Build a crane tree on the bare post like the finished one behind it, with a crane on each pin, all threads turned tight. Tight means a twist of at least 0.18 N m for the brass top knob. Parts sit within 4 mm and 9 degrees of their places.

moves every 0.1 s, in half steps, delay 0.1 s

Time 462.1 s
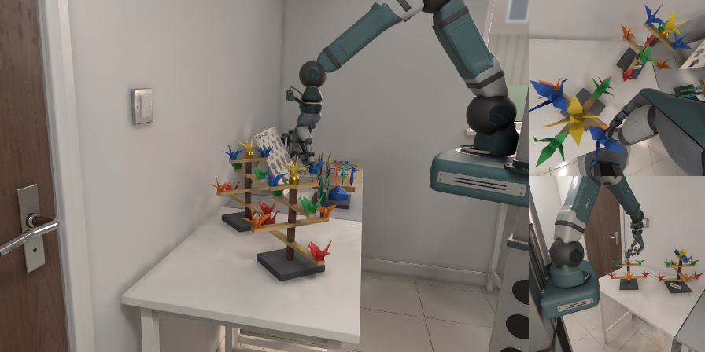C513 R529556522524580445467560573000t515538625i516556626m507544570e601446521

R502514502
R502516500
R500514500
R500516498
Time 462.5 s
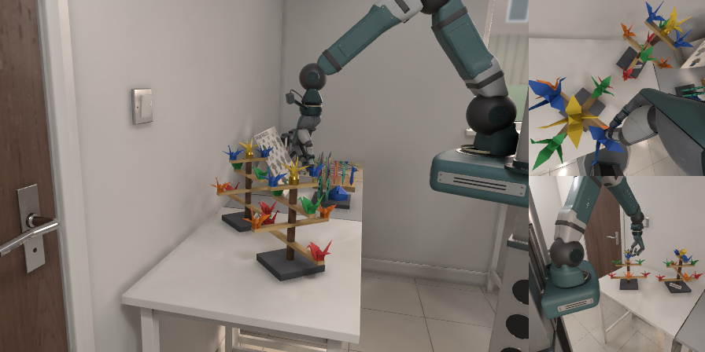C513 R529559522524580445467560573000t515538625i517556626m507544570e600447521

R500516498
R498510498
hold
R500500500
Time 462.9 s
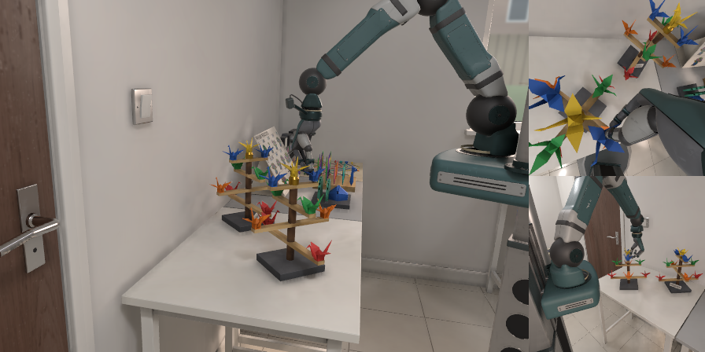C513 R529561522524580445467560573000t515538625i517556626m507544570e599448521

hold
Rt501503499i500498499
Rt500501500i500499500
Rt500499500i500501500
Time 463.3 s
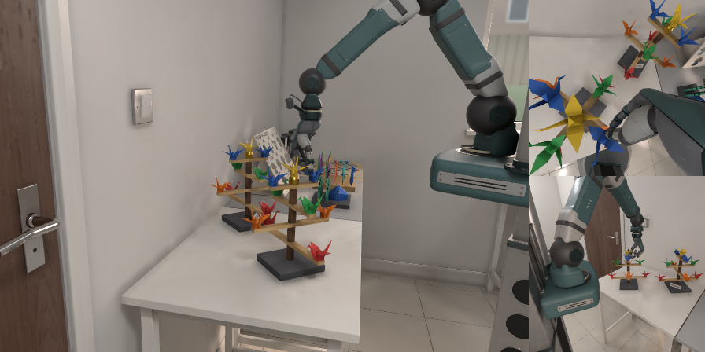C513 R529561522524580445467560573000t515538625i516556626m507544570e599448521

Rt500497500i500503500
Rt500495500i500505500
Rt500494500i499506500m500500502
Rt500496500i499504500
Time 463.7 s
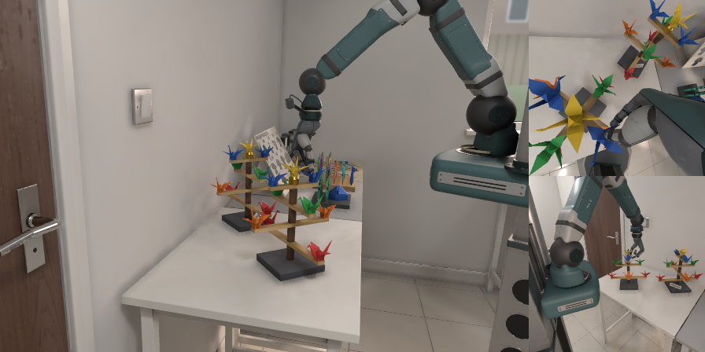C513 R529561522524580445467560573001t515535625i516559626m507544570e599448521

Rm500500502
Rm500500502
Rm500500502
Rm500500502
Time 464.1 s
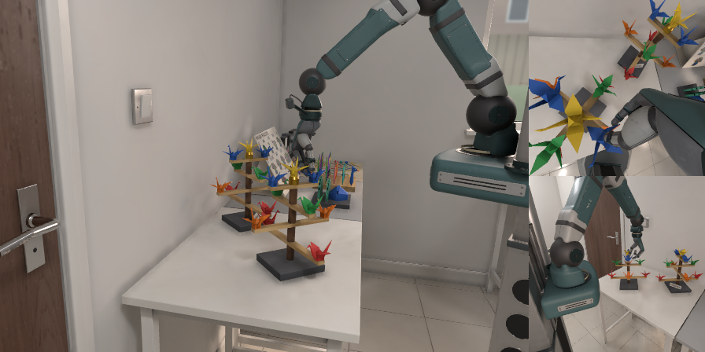C513 R529561522524580445467560573007t515531625i516562626m507543572e599448521

Ri500499500
R500498502
R498488510t500501500
R494476515500502500500
R491464521500506500500
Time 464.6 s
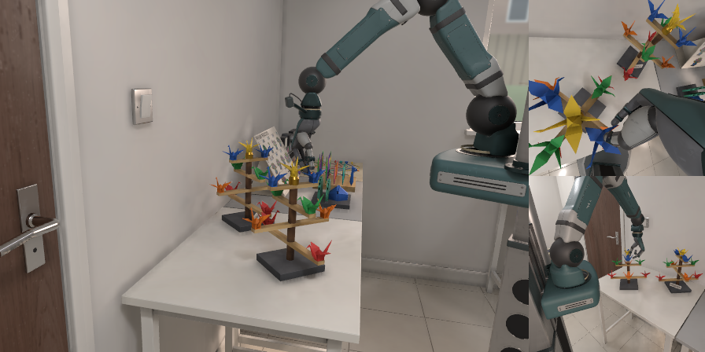C513 R529560523524580445467560573006t515532625i516562626m507543574e599447521

R493458523500506500500
R495462521500504500500
R498472516500504500500
R504486511
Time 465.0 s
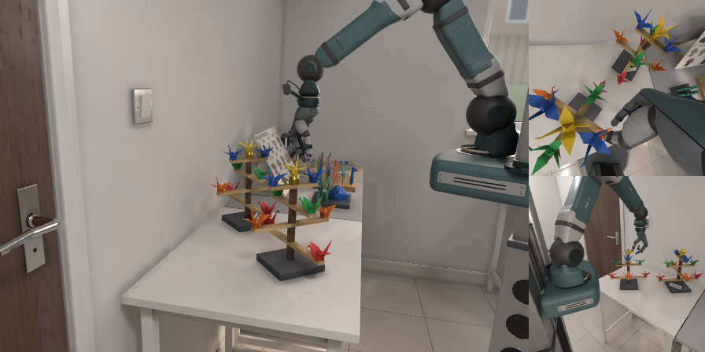C513 R527552527521580444470560574005t515532625i516562626m507543574e602446522

R505496507
R507500506500502500500
R507500504
R507500504
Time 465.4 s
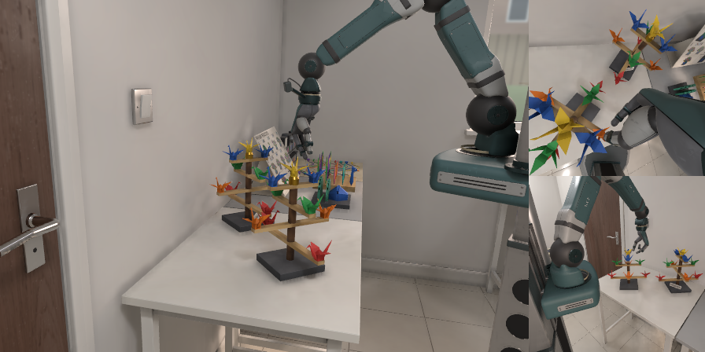C513 R528551529520580444471560575005t515532625i516562626m507543574e603445523

R507502506
R505502505500502500500
R503500505
R503500503
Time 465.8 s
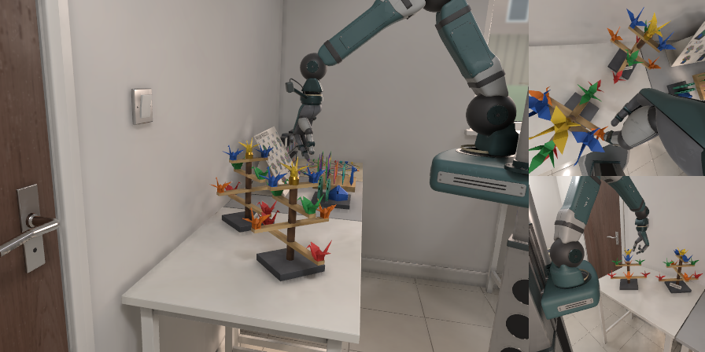C513 R529551530520580444472560575005t515532625i516562626m507543574e604445523

hold
hold
hold
R502494500t500490500i500510500
R501486504t500478500i500522500
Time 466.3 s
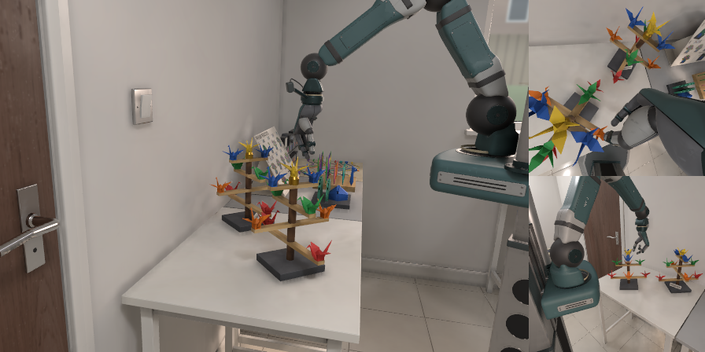C513 R530551530520580444472560575006t515532625i516562626m507543574e604445523

R506478512500502500500t500478499i500522499
R509474516500506500500t500485499
R511472523500508500500
R514472528500508500500
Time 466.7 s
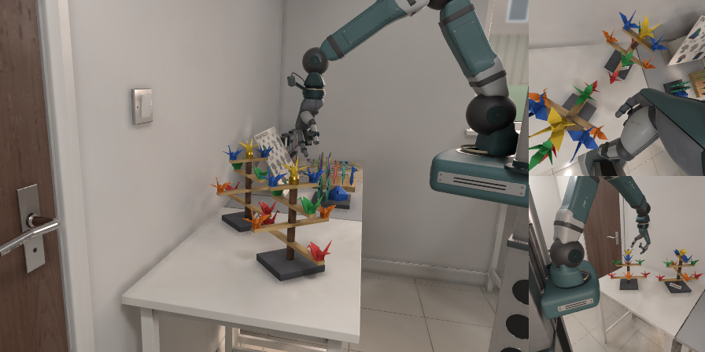C513 R531546532518580443474560576040t515509624i516585625m507544574e607443523

R514474528500506500500
R515474526500506500500
R514474528500508500500
R514474528500508500500
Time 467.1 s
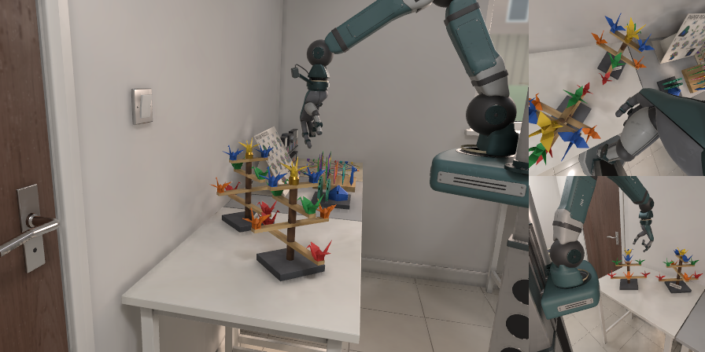C513 R534541538515580442478560577041t515508624i516585625m507544574e611441524

R513478525500506500500
R510484521500504498500
R506490512500504498500
R503494507
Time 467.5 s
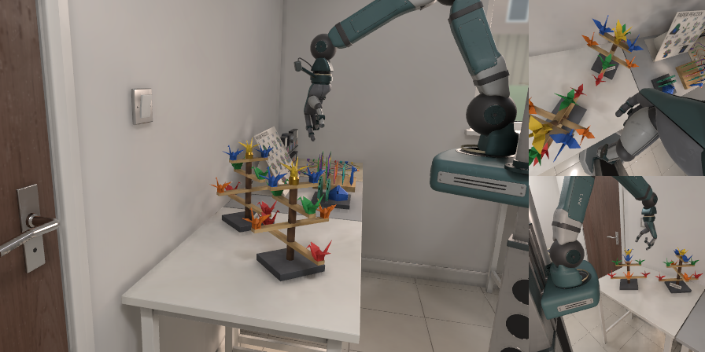C513 R536537543513580442482560578042t515508624i516585625m507544574e614440525

hold
R500498500500500500500
hold
hold
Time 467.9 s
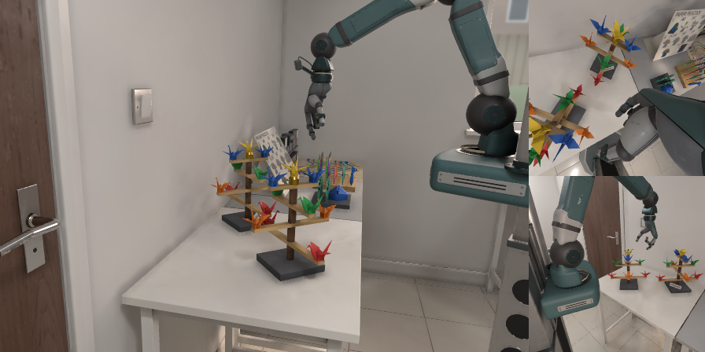C513 R536536543512580441482560578042t515508624i516585625m507544574e614440525

hold
hold
hold
hold
